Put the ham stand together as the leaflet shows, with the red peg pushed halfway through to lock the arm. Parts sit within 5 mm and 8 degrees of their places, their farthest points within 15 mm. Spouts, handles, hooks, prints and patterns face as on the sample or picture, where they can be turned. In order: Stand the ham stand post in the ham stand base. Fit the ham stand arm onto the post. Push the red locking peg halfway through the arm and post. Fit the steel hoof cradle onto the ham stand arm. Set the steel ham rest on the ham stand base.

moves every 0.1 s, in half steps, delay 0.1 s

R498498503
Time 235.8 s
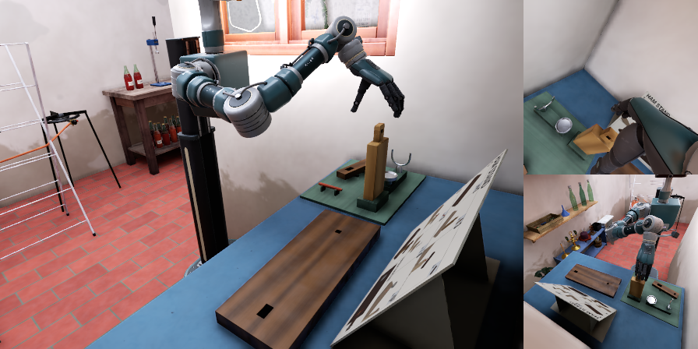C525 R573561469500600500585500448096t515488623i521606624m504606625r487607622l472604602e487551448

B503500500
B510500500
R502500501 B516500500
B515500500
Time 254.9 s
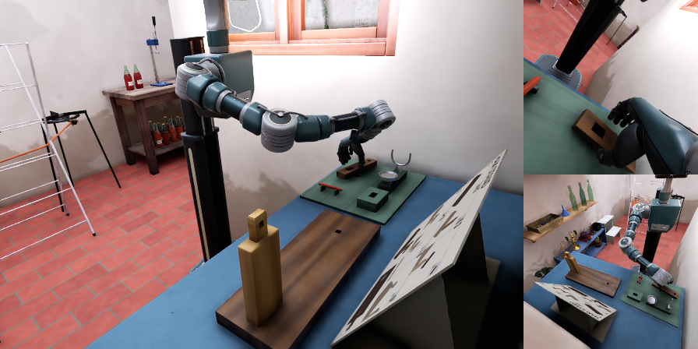C525 R571620511513599511439500579050t515514625i521580625m504580626r487580622l473581609e506569466

R499522504t500509500i500495500m500494500r500495500l500495500
R498510503t500502500i500495500m500494500r500495500l500495500e502498501
R499504502t501502499i500498499m500499499r500495500l500496500
Rt501510498i500493499m501497499
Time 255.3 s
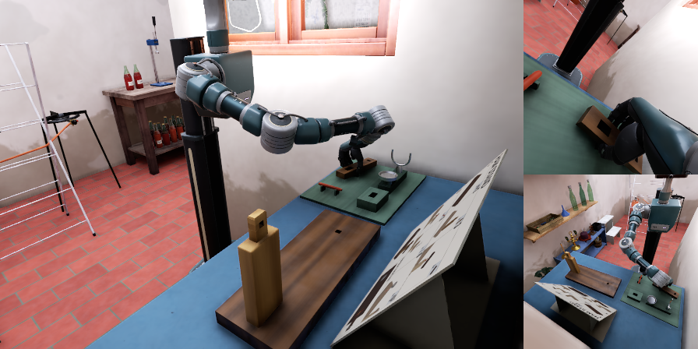C525 R570624511514598511439500579037t515520625i521572625m503571626r487571622l473572609e506571467

R499502502500500500500t502520495i500491498m501496498
Rt502521495i500491498r500497499
Rt502522495i500488498m500494499l500497500
Rt501521495
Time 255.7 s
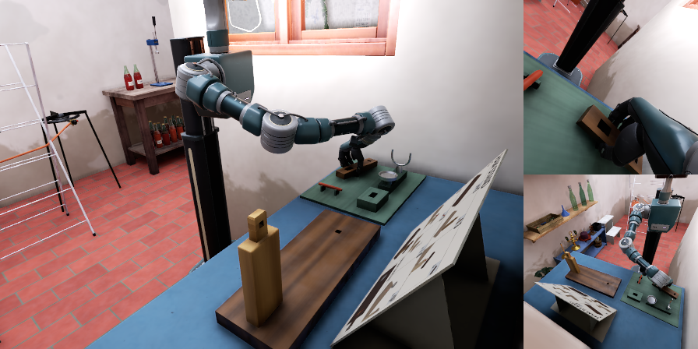C525 R571624511514598511439500579035t516521624i521572625m504571625r487570622l473570609e506570466

Rr501497499
R499502502
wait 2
R499492502
R497482501
R491472492500502500500
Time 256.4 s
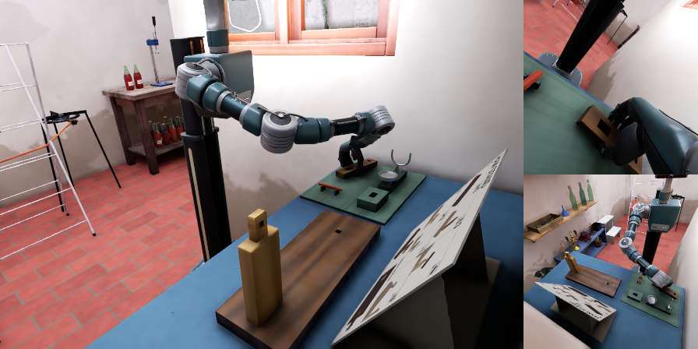C525 R571624511514598511439500579035t516521624i521571626m504571625r488570622l473567609e506570466

R482470481500506500500
R468468462500518500500
R458470448501530498500
R451472436500536500500
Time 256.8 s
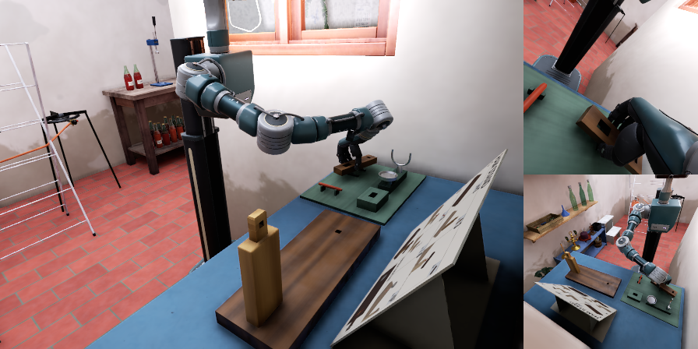C525 R567618507514599510443500582035t516521624i521571626m504571625r488570622l473567609e501569460

R450472435500538500500e418492428
R450472435500540500500
R450474435500542500500
R450476435500540500500
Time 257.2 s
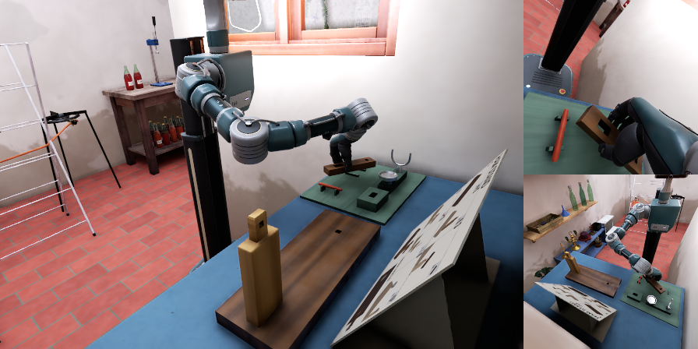C525 R557612493517598506468500595035t516521624i521571626m504571625r488570622l473567609e484568445

R450474435500540500500
R450474435500540500500
R450472435500540500500
R451472436500540500500e411474471
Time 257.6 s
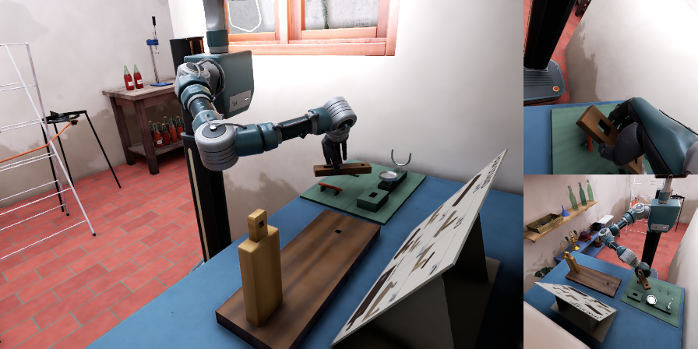C525 R547607479518598500497500600035t516521624i521571626m504571625r488570622l473567609e465567436

R453470437500540500500
R454466435500540500500
R454464435500540500500
R456460437500540500500
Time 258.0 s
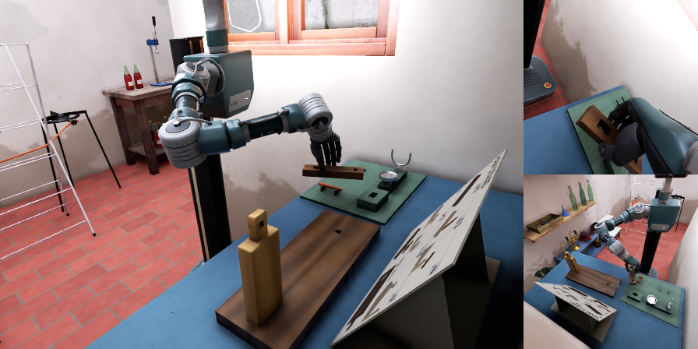C525 R537601464517598496526500597035t516521624i521571626m504571625r488570622l473567609e447561431

R456460439500540500500
R456458439500540500500t500521495
R459456439500540500500
R459454439500540500500
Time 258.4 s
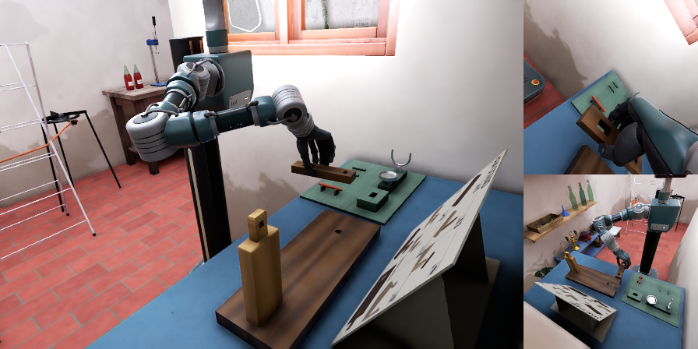C525 R528593451515598491553500585035t516521624i521571626m504571625r488570622l473567609e430555430

R461452440500540500500
R463450441500540500500
R464448442499540502500
R465446441497540501500
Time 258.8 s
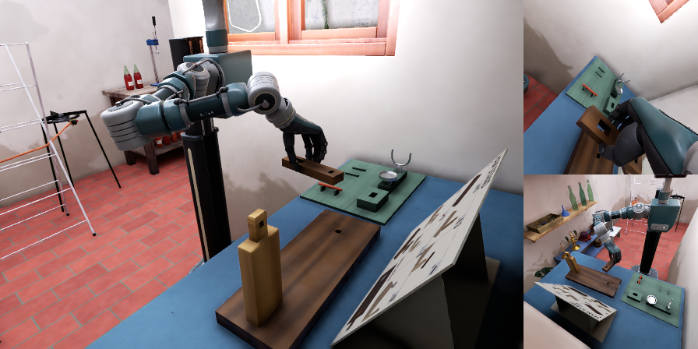C525 R519583437512598488575499566035t515521624i521571626m504571625r488570622l473567609e418548431

R465446441498540499500
R465448441500540500500
R466448439500540500500
R469452436500540500500
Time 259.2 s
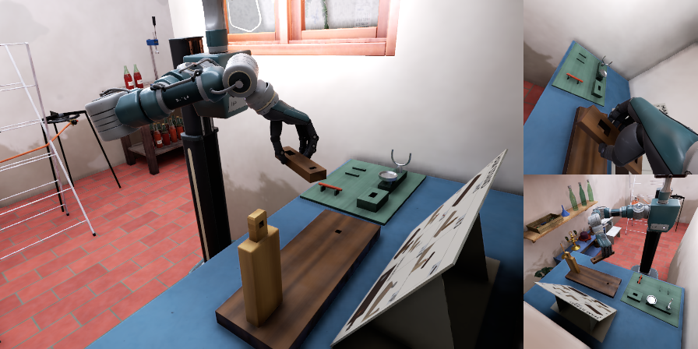C525 R512572424508598484591500542035t515521624i521571626m504571625r488570622l473567609e410544434

R470456434500540500500
R469464431499540502500
R470468427497540501500
R471474425498540499500
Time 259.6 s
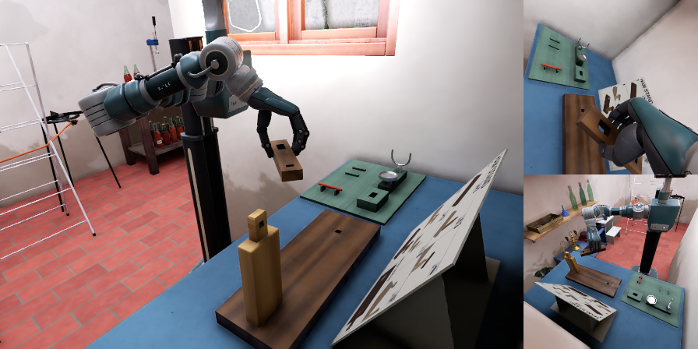C525 R505564410503599483599500514035t515521624i521571626m504571625r488570622l473567609e407541435

R472480423500540500500
R474486420499540502500
R477490419497540501500
R479496421498540499500
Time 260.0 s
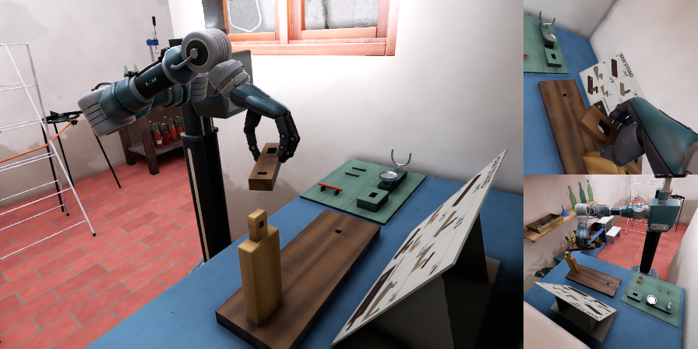C525 R499560393498599483599500485035t515521624i521571626m504571625r488570622l473567609e408541434

R477500419500540500500
R480504419499540502500e524502490
R483508418497538501500e529502488
R485512425497530501500e528502490
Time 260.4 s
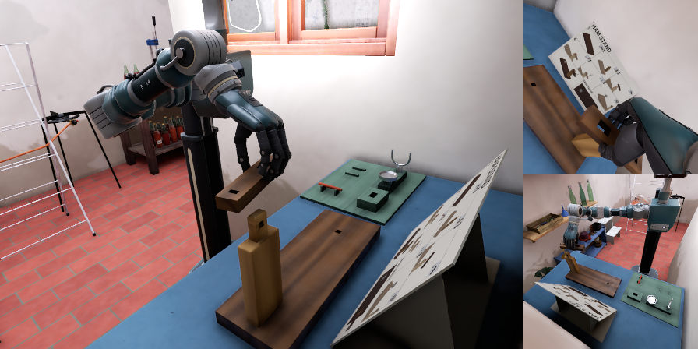C525 R494560375493599485591500458035t515521624i521571626m504571625r488570622l473567609e412542433

R486514435498522499500
R490510450498512499500
R491508463499506502500
R496504478
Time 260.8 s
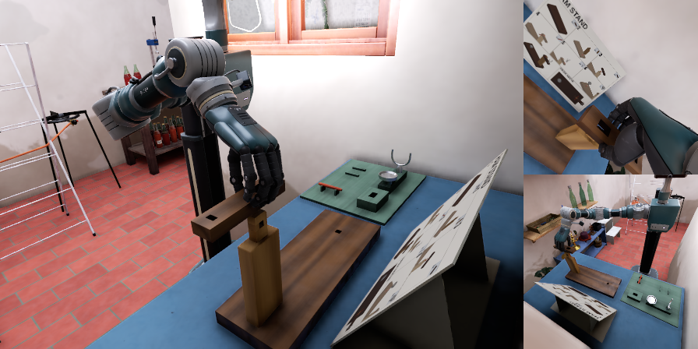C525 R491563361490599486582500443035t515521624i521571626m504571626r488570622l473567609e417542431

R496502488497502501500
R498500496
hold
R501498503
